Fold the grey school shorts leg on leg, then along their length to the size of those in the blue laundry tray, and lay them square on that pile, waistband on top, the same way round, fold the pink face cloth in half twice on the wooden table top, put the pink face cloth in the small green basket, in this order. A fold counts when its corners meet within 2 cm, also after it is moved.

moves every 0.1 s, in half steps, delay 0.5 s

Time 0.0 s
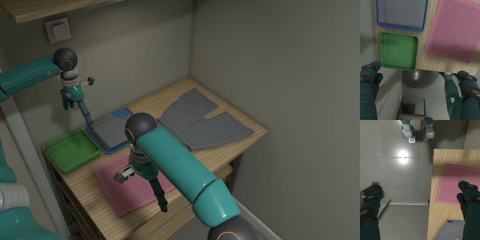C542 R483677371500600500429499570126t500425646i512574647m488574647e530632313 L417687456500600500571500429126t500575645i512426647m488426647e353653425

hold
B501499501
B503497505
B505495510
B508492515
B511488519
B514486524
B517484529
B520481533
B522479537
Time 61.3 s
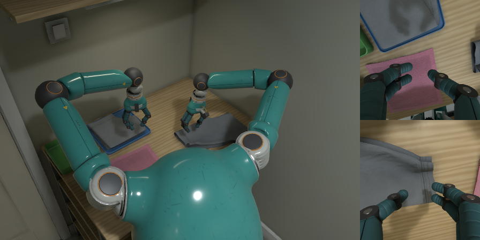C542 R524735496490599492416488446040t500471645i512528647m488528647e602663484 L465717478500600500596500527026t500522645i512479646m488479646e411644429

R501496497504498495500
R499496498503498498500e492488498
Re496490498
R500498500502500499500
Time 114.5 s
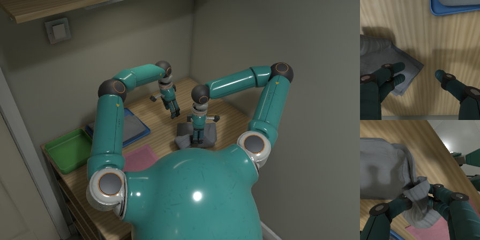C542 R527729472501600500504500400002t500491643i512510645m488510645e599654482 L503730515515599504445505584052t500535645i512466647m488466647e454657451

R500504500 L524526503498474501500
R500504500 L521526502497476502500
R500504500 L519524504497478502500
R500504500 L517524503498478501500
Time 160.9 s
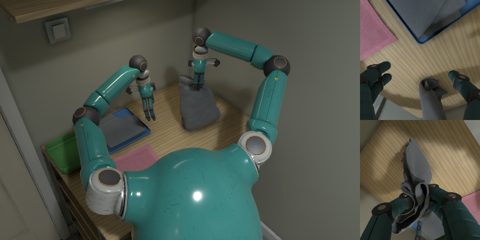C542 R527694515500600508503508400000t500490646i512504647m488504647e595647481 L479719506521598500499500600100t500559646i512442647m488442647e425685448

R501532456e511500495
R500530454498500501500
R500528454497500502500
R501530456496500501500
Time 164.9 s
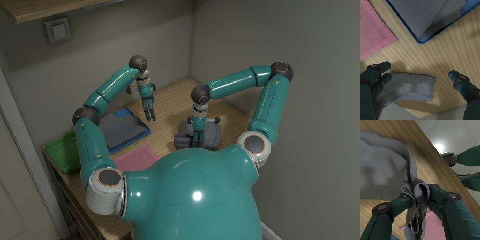C542 R527728466501600495503495400000t500490646i512504647m488504647e598654482 L479719506521598500499500600100t500559646i512442647m488442647e425685448

R498520480489500498500
R498520480489500498500
R499518481492500498500
R499518481492500498500e487508506
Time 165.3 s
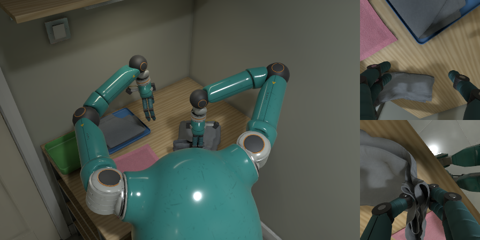C542 R527732461502599488503488401000t500490646i512504647m488504647e596656484 L479719506521598500499500600100t500559646i512442647m488442647e425685448

R498518480492500498500e487504506
R497516482492500498500
R499516484491500497500
R499514484492500498500
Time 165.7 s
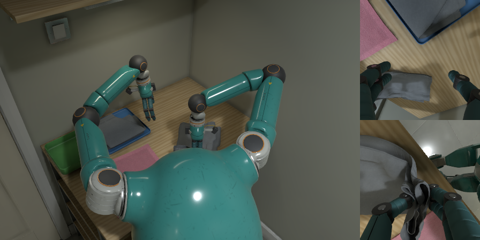C542 R526737456504598480503480402000t500490646i512504647m488505647e593660487 L479719506521598500499500600100t500559646i512442647m488442647e425685448

R499514484492500498500
R497512485492500498500
R498510487494500499500
R499508488494500499500
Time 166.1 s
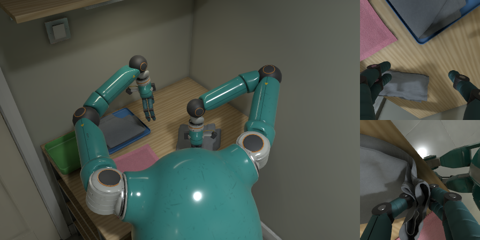C542 R526741452506596474502474404000t500490646i512504647m488505647e590662488 L479719506521598500499500600100t500559646i512442647m488442647e425685448

R499508491
R499504496497500499500
hold
R500500500
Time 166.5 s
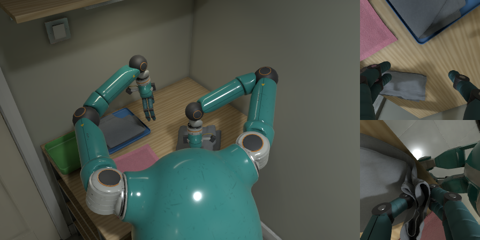C542 R526744449507595468502468405000t500490646i512504647m488505647e589664489 L479719506521598500499500600100t500559646i512442647m488442647e425685448

hold
hold
hold
hold
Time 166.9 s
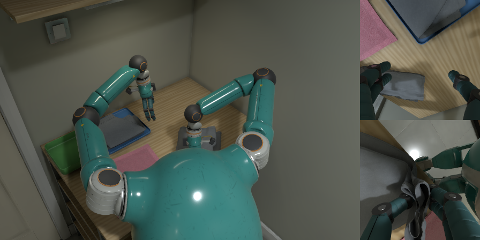C542 R526745447508594465502465406000t500490646i512504647m488505647e588665490 L479719506521598500499500600100t500559646i512442647m488442647e425685448

hold
R500498500
R501492504
R500482507
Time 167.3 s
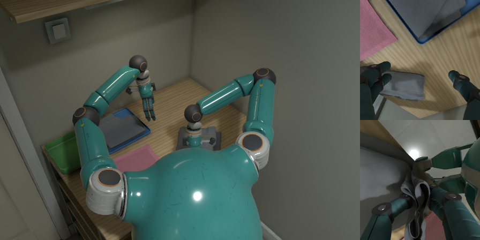C542 R526745447507594465502465406000t500490646i512504647m488505647e588665490 L479719506521598500499500600100t500559646i512442647m488442647e425685448

R500478510
R500476514
R501474516
R500472517
R501470519
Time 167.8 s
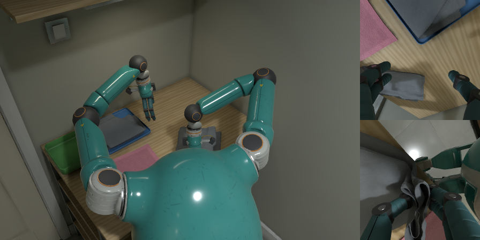C542 R526744448507594465502465406000t500490646i512504647m488505647e589664489 L479719506521598500499500600100t500559646i512442647m488442647e425685448

R502468520
R500466522503500501500e512476489
R500464524504500499500
R499462527507500500500
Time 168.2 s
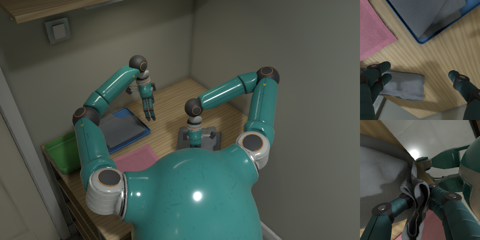C542 R526739451507594465502465406000t500490646i512504647m488505647e591662488 L479719506521598500499500600100t500559646i512442647m488442647e425685448

R501462529510500500500
R502460530510500500500
R500458532513500501500
R501458533516500501500
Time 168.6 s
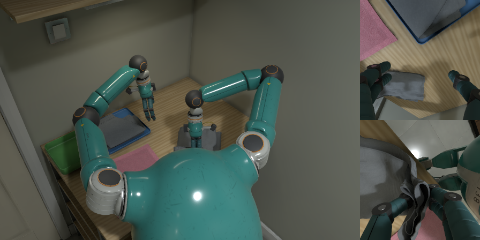C542 R526732455507594466502466406000t500490646i512504647m488505647e593659486 L479719506521598500499500600100t500559646i512442647m488442647e425685448

R501458536517500500500
R500458539519500499500
R500458542522498500500e504474488
R501456543523498501500e504474485
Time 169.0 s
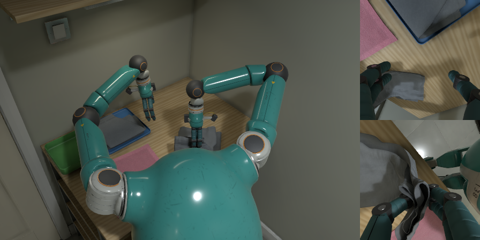C542 R526723462507596473502473404000t500490646i512504647m488505647e596654484 L479719506521598500499500600100t500559646i512442647m488442647e425685448

R501456543523500501500e505478487
R502458545524500500500
R500458546526500502500
R501458548526498502500
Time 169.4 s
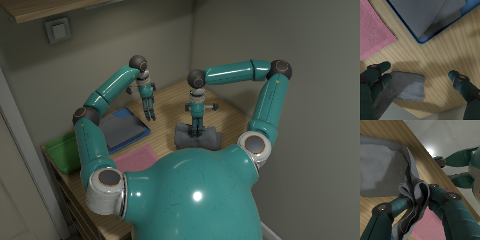C542 R526713471506599487502487401000t500490646i512504647m488505647e597649481 L479719506521598500499500600100t500559646i512442647m488442647e425685448

R500460549527498501500
R500462549527500501500
R501462550527500501500
R500464553530498501500
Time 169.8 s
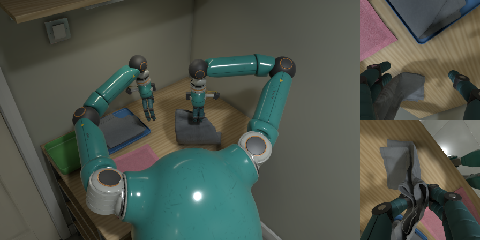C542 R526705479505600503503502400000t500490646i512504647m488504647e598646479 L479719506521598500499500600100t500559646i512442647m488442647e425685448

R500466553530498501500e503488491
R501468550528500502500
R501468550530500501500
R500472553530500501500
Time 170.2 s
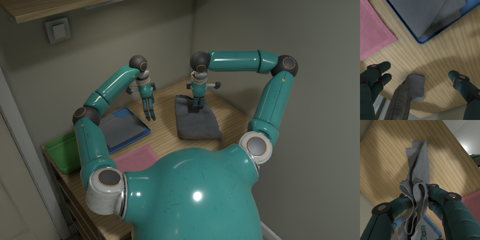C542 R527695492504597525503524403000t500490646i512504647m488504647e599643477 L479719506521598500499500600100t500559646i512442647m488442647e425685448

R500474553528498502500
R499478552527498501500
R501480550527500501500
R501482550526500502500
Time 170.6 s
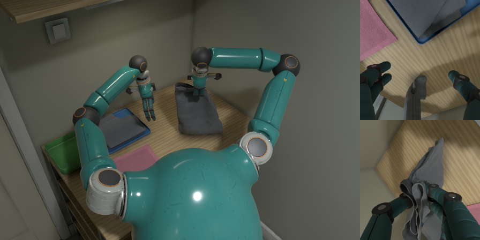C542 R527687504503589545504545411000t500490646i512504647m488504647e600642476 L479719506521598500499500600100t500559646i512442647m488442647e425685448

R500482549526498502500
R500484549526498502500
R500488546524500500500e503502501
R499490544523500501500
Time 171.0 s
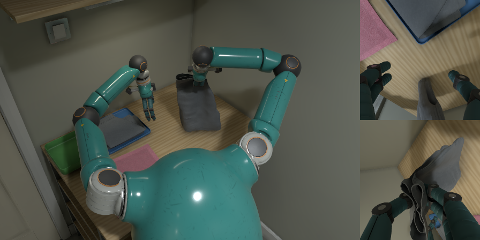C542 R527682516502578563504563422000t500490646i512504647m488504647e600642476 L479719506521598500499500600100t500559646i512442647m488442647e425685448

R499490544520498501500
R501494543517498500500
R501496540517500500500
R499498537516500501500
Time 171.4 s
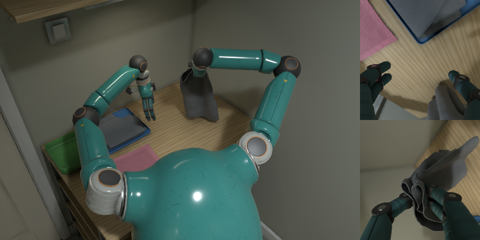C542 R527678528500565576503576435000t500490646i512504647m488504647e601644476 L479719506521598500499500600100t500559646i512442647m488442647e425685448

R500498534514500503500
R498498533511500502500
R500500532507500500500
R501500529507500500500
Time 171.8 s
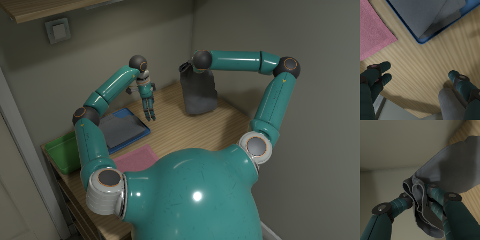C542 R527676538500553585503585447000t500490646i512504647m488504647e601646477 L479719506521598500499500600100t500559646i512442647m488442647e425685448

R500500524
R500500514
R501500504
hold
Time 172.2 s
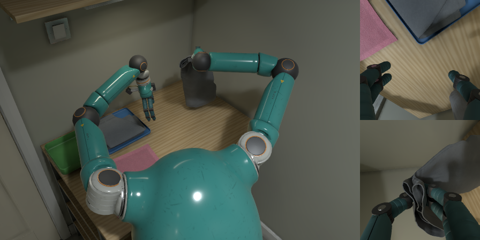C542 R526675546499545589502589455000t500490646i512504647m488504647e600648479 L479719506521598500499500600100t500559646i512442647m488442647e425685448

hold
hold
hold
hold
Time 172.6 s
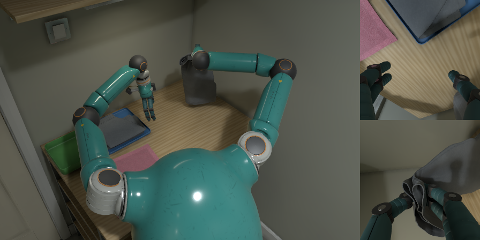C542 R526675550499543590502590457000t500490646i512504647m488504647e599649480 L479719506521598500499500600100t500559646i512442647m488442647e425685448

hold
hold
hold
hold
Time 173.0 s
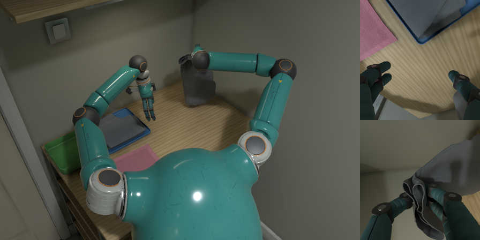C542 R526675550499543590502590457000t500490646i512504647m488504647e600649480 L479719506521598500499500600100t500559646i512442647m488442647e425685448

hold
hold
hold
hold
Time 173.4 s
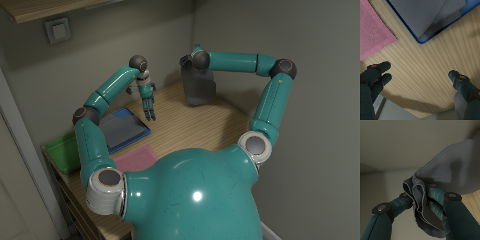C542 R526675550499543590502590457000t500490646i512504647m488504647e600649480 L479719506521598500499500600100t500559646i512442647m488442647e425685448

hold
hold
hold
hold
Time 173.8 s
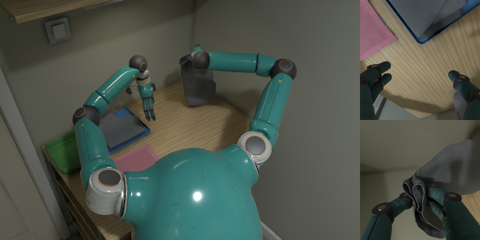C542 R526675550499543590502590457000t500490646i512504647m488504647e600649480 L479719506521598500499500600100t500559646i512442647m488442647e425685448

hold
hold
R499502496
R500506490
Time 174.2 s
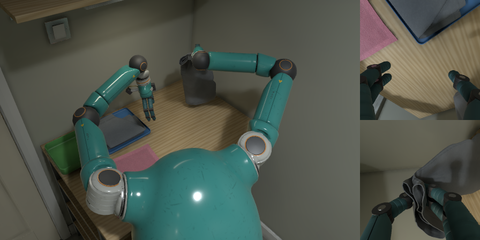C542 R526675550499543590502590457000t500490646i512504647m488504647e600649480 L479719506521598500499500600100t500559646i512442647m488442647e425685448

R501510487
R500510486
R500512483
R501514480497500499500
R501516480e501494497
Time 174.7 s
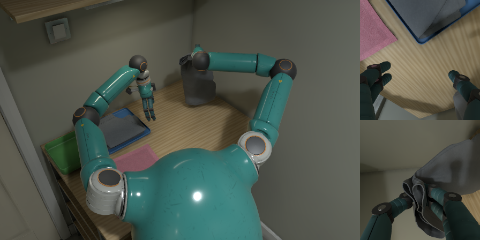C542 R526676549499543590502590457000t500490646i512504647m488504647e600649479 L479719506521598500499500600100t500559646i512442647m488442647e425685448

R500516478
R500518476498498501500
R500522476496500501500
R499522474
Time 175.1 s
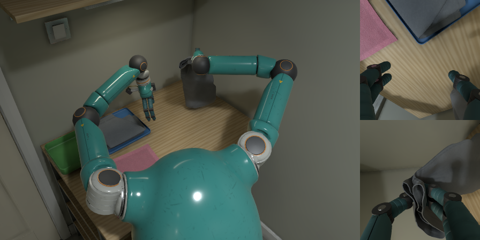C542 R527679545499544590502590456000t500490646i512504647m488504647e600649479 L479719506521598500499500600100t500559646i512442647m488442647e425685448

R499522471497500499500
R501524470496500501500
R501524470494500499500
R500526468494500499500
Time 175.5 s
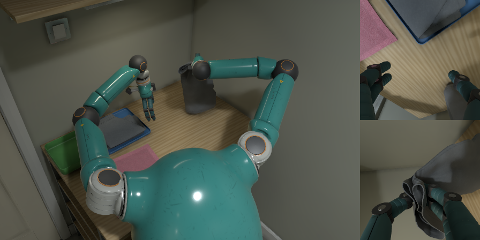C542 R527683540499545589502589455000t500490646i512504647m488504647e601649479 L479719506521598500499500600100t500559646i512442647m488442647e425685448

R498526470496500501500
R499526471496500501500
R499526471494500499500
R499526471494500499500
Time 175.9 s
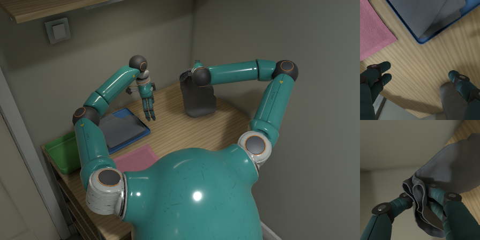C542 R527688534499548588502588452000t500490646i512504647m488504647e601650479 L479719506521598500499500600100t500559646i512442647m488442647e425685448

R501524473494500499500
R502522474493500500500
R500520476493500500500
R500518478493500500500
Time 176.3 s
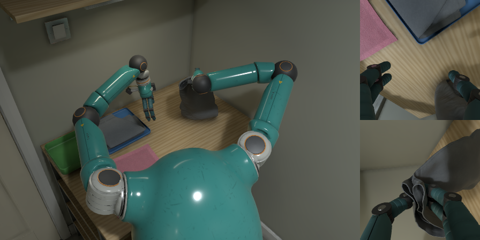C542 R527695527499551586502586449000t500490646i512504647m488504647e601651480 L479719506521598500499500600100t500559646i512442647m488442647e425685448

R500516483493500500500
R500510490
hold
hold
